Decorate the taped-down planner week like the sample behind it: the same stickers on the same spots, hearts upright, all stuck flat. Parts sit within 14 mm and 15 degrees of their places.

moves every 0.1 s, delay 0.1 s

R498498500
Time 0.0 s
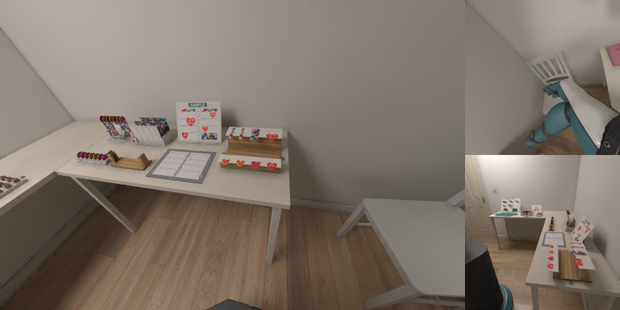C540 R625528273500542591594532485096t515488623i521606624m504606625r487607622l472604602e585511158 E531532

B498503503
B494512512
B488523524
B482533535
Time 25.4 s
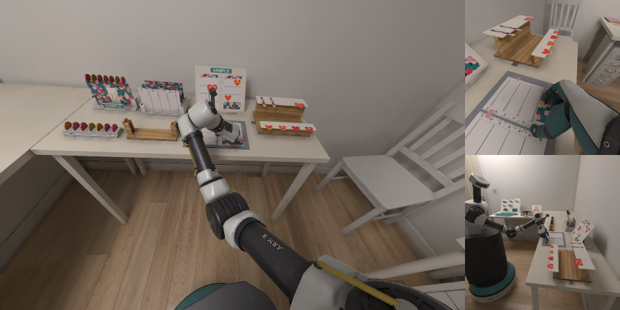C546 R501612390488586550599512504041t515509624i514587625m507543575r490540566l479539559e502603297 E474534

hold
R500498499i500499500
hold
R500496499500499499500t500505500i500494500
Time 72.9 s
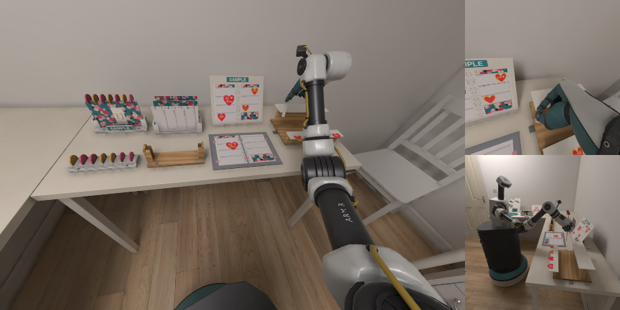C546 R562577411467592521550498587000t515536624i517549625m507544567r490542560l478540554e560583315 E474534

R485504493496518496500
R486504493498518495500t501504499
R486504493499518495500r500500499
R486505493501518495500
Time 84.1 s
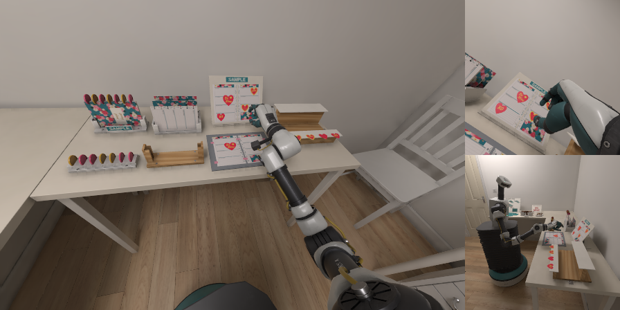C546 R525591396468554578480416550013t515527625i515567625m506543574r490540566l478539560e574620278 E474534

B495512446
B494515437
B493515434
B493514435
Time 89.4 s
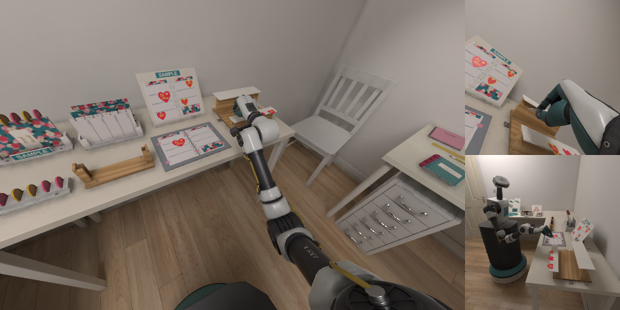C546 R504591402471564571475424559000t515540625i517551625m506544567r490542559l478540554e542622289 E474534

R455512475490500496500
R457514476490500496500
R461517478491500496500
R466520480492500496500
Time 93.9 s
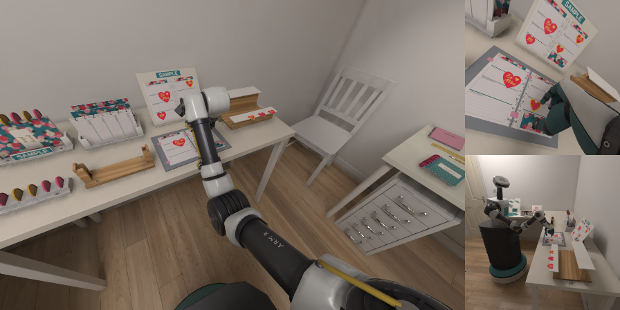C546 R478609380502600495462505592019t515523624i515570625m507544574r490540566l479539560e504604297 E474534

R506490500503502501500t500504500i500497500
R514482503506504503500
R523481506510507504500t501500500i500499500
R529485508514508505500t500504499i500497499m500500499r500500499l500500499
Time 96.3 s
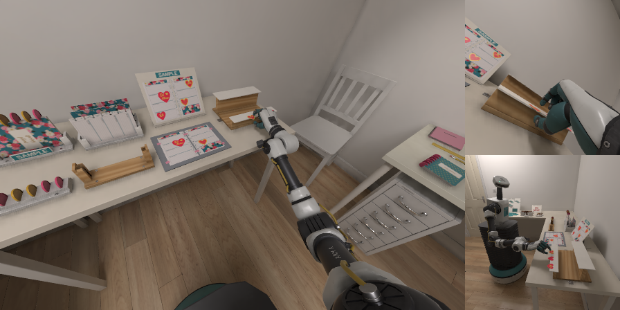C546 R535607416468554577479416550013t515527624i515567626m506543574r490540566l479539560e568616289 E474534

hold
hold
R497500502t500504501i501494500
R494501505
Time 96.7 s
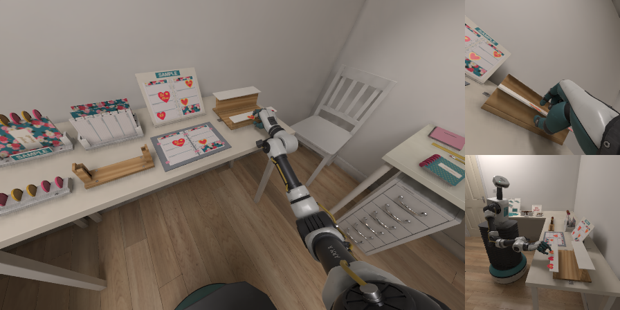C546 R534607417468554577479416550012t515528624i515566626m506543574r490540566l479539560e567616290 E474534

R495498503t500505500i501494500
R498494499t500506500i500494500
R500492498t500506500i500494500
R500491498t500505500i501494500
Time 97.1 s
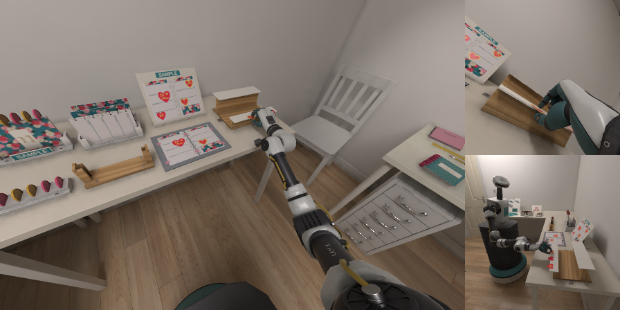C546 R533607418468554577479416550002t515534625i516558626m506544574r490540566l479539560e565615291 E474534

R499489499t500501499i501494499
R498490499t500504499l500500499
R498491499t500507498i500494498m500500497r500500497l500500498
R498492500l501500497
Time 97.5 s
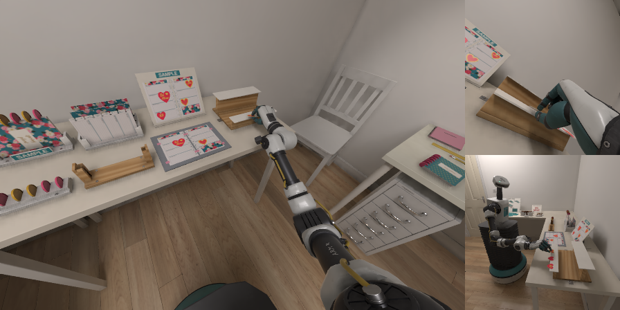C546 R533603418468554577479416550000t515538624i517552625m506544574r490540566l478539559e565615292 E474534

R499492500m500500497r500500497
R499493499m500500497r500500497l501500497
R499489498i501496498m500500497r500500497
R499484498m500500497
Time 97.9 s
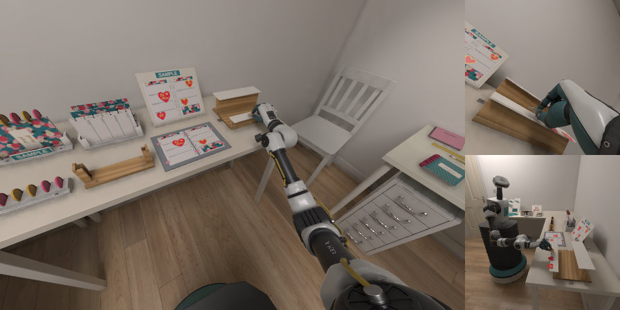C546 R532601418468554577479416550000t515539624i517552625m506544569r490540561l479539555e565614293 E474534

R500479498m500500497r500501498l500501498
R500477498
R499483498
hold
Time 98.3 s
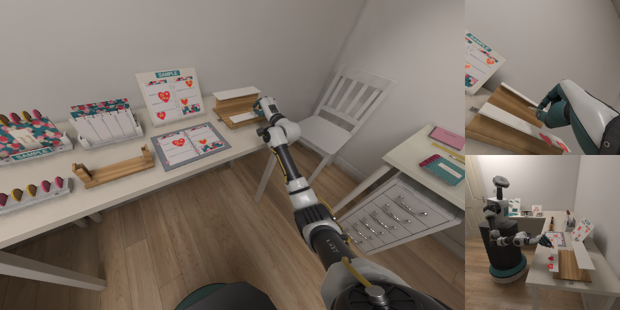C546 R532593418468554577479416550000t515540624i517552625m506544567r490541560l479540554e566612294 E474534

hold
R492491497499500500500
R483485496497500499500
R471487493495501498500
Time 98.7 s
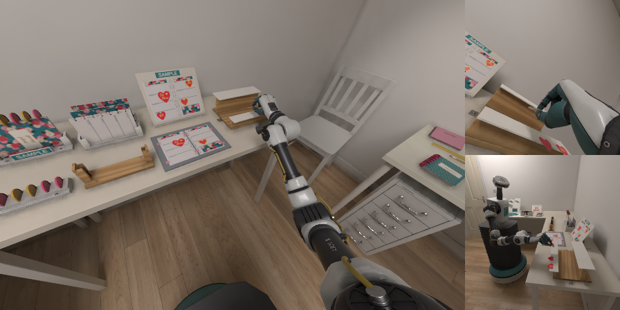C546 R529591418468556576479417552000t515540624i517552625m506544566r490541560l479540554e563612295 E474534

R463494491494501498500
R455501490492501497500
R452504490491500497500
R449507490491500497500
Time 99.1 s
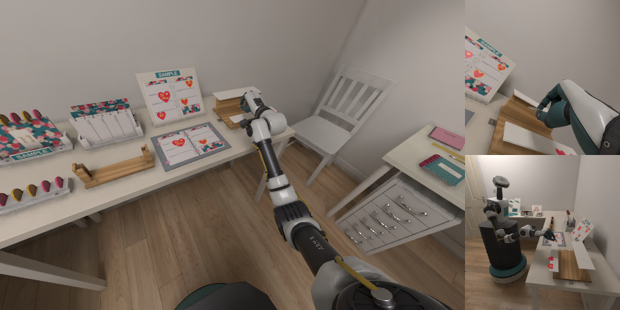C546 R511591414471566570477425561000t515540624i517552625m506544566r490541560l479540554e546615297 E474534

R451509490492500496500
R452512490492500496500
R453514490492500496500
R456516491492500496500
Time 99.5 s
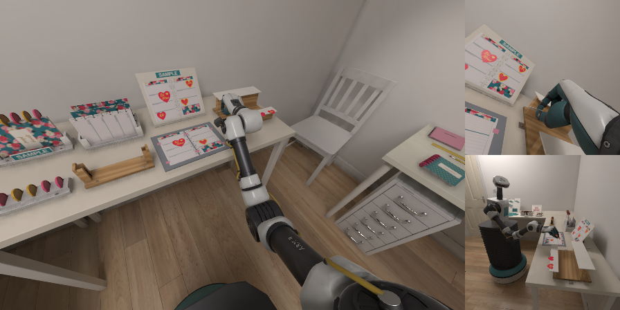C546 R493597411474574562473433569000t515540624i517552625m506544566r490541560l479540554e530615297 E474534

R463517492494499497500
R470519493495499498500
R477521494496499498500
R484520496
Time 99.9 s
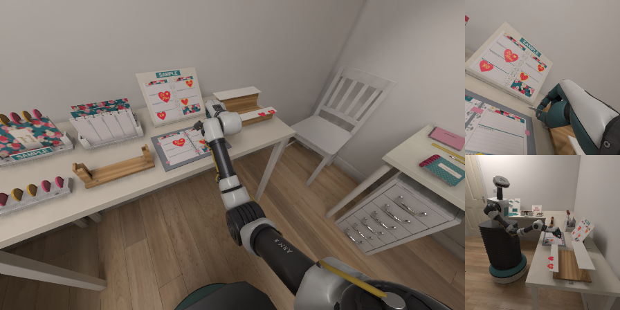C546 R478607408477581554469441575000t515540624i517552625m506544566r490541560l479540554e515614293 E474534

R490518497499500499500
R495514498
R498509499
R499504499
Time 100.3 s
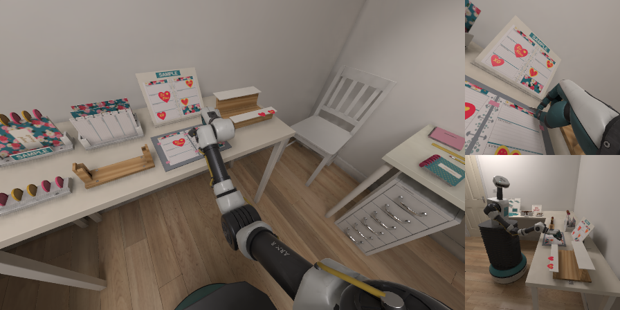C546 R475613407478582553469442576000t515540624i517552625m506544566r490541560l479540554e513615292 E474534

R499500498
hold
hold
R499498502494500497500t501503499i500497499r500501499
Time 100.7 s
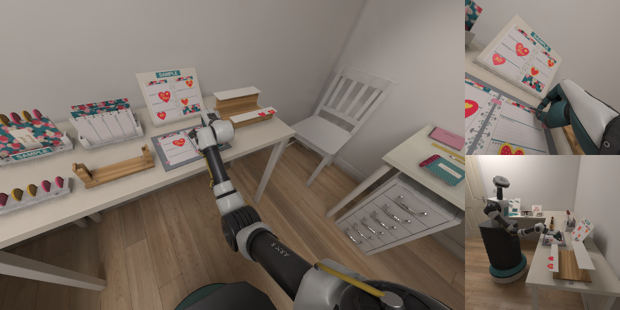C546 R475614407478582553469442576000t515540624i517552625m506544566r490541560l479540554e513615291 E474534

R498498505487500495500t500501500i500499500r500501500
R498498503485500494500t500499500i500501500r500499500
R499502500485500493500t500497500i500503500r500499500
R500503498485500493500t500496500i500504500
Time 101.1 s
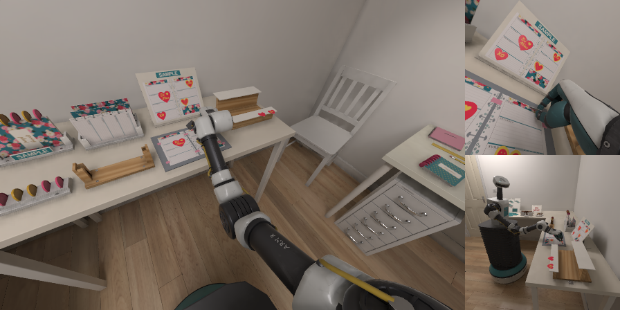C546 R474616408485592535465462585000t515538624i517553625m506544566r490540559l479540554e511607298 E474534

R500502498485500493500
R500502498484500493500
R501501497484500493500
R501501498484500493500
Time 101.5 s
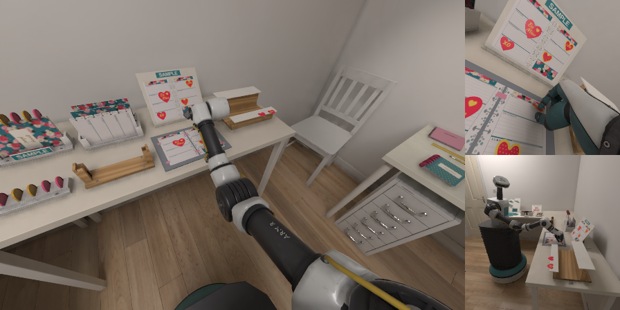C546 R475617407495599513462486592001t515534624i517557625m506544566r490540559l479540553e508595305 E474534

R500501499485500494500i500499499
R500502499490500496500
Rt500504499i500497499
hold
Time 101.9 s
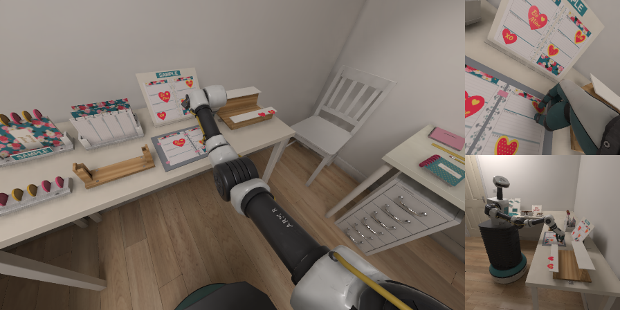C546 R475617407500600499462501592005t515532625i516559625m506544566r490540559l479540553e506584310 E474534

Rt500505498i500496499
Rt500499498i499503499m500500502r500500502l500500501
R501504496498500499500t500493499i499510500m500501503
R502504494496500498500t500491499i499512500m500501504l500500502
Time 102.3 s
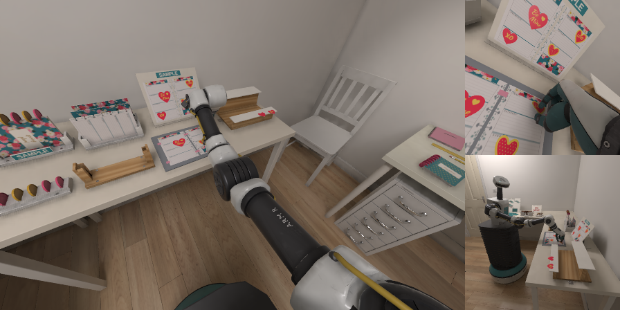C546 R475618406501600498462502592008t515530624i516562624m506544568r490540561l478540554e506584310 E474534

R502502494t500493500m500501503r500500502
R502500493t500497501i499507501m500500502l500500502
R502500493i499505501m500500502r500500502
R502501493i499503501r500500502l500500502
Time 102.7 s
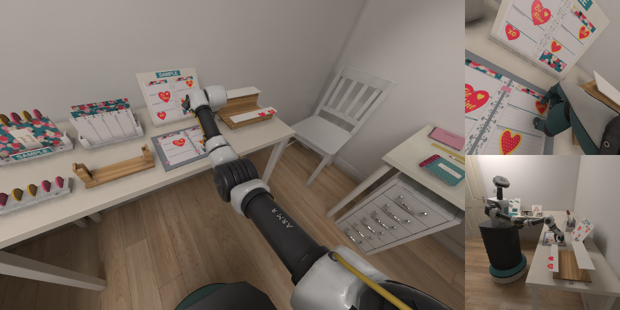C546 R476618404502600496462505592020t515523624i515572625m506545572r490540563l478540556e506586310 E474534

R503501491m500500502r500500502
R504501490r500500502l500500502
R503496492i500497500m500499501r500500502
R501489496i500496500m500499501l501499502
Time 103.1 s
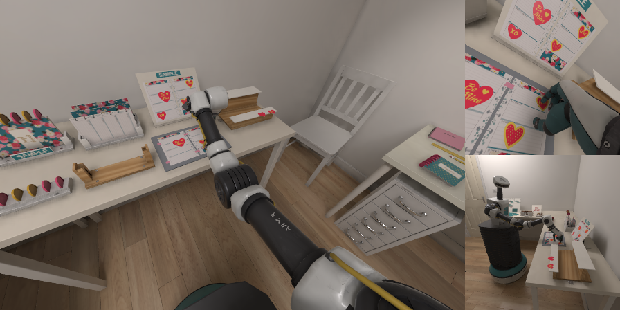C546 R477618401502600495462505592021t515523624i514574626m506544573r490540565l478540559e507590308 E474534

R499477498i500496500
R499470498
R500478498
R500491499i500499500
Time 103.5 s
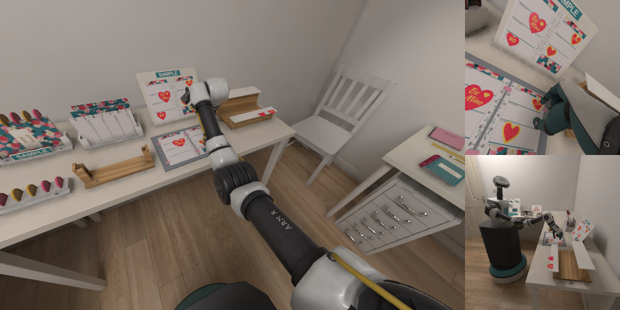C546 R477609401502600495462505592019t515523624i515571626m506543574r490540566l479539560e506587309 E474534

hold
hold
R487503498
R475508499499500499500
